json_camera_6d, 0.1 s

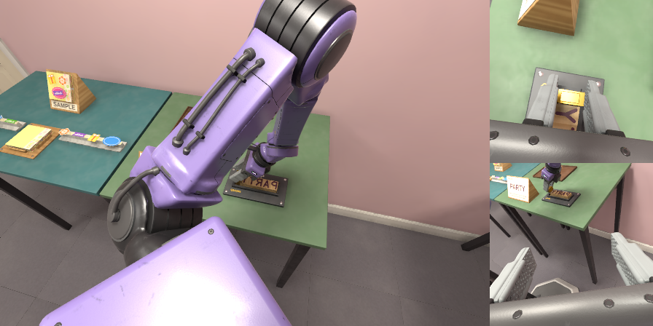R 341 291 259, -40 -38 84, 91 -29 30, 94. L -26 32 730, -58 38 72, 23 -77 60, 33. Base. Head 56 52. Camera 1494, 0 -62 -79
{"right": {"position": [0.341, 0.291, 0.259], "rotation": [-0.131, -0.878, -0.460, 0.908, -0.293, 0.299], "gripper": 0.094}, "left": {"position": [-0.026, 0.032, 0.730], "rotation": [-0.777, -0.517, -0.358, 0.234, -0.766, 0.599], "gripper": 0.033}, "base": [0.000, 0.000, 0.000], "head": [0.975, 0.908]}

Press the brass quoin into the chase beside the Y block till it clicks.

{"right": {"position": [0.341, 0.291, 0.259], "rotation": [-0.131, -0.878, -0.460, 0.908, -0.292, 0.299], "gripper": 0.094}, "left": {"position": [-0.026, 0.041, 0.741], "rotation": [-0.777, -0.518, -0.357, 0.235, -0.765, 0.599], "gripper": 0.025}, "base": [0.000, 0.000, 0.000], "head": [0.974, 0.908]}
